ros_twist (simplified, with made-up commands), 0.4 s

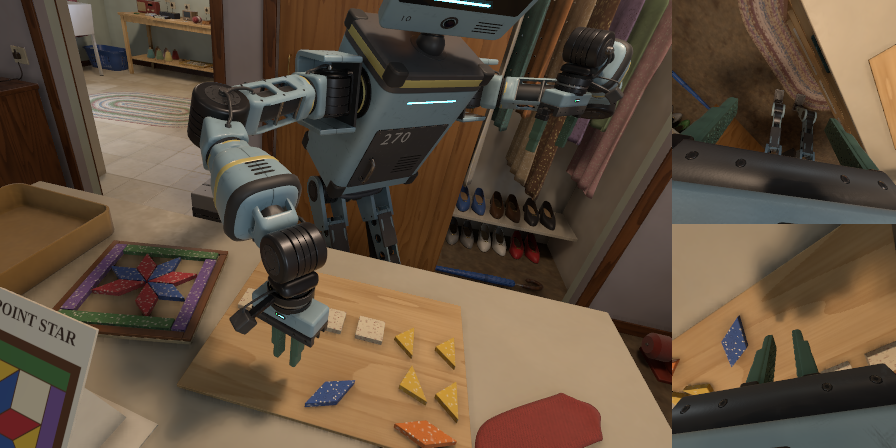R 493 -546 846, 0 0 -100, -88 -47 0, 22. L 407 149 1111, 0 0 -100, 0 -100 0, 110. Base. Camera 859 -741 1362, -69 49 -53, 52 85 11

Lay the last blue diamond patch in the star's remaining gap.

right_twist: {linear: {x: 0.022, y: 0.015, z: -0.005}, angular: {x: 0.00, y: -0.01, z: -0.03}}
right_gripper: {position: 0.048}
left_twist: {linear: {x: 0.000, y: 0.000, z: 0.000}, angular: {x: 0.00, y: 0.00, z: 0.00}}
left_gripper: {position: 0.110}
cmd_vel: {linear: {x: 0.000, y: 0.000}, angular: {z: 0.000}}
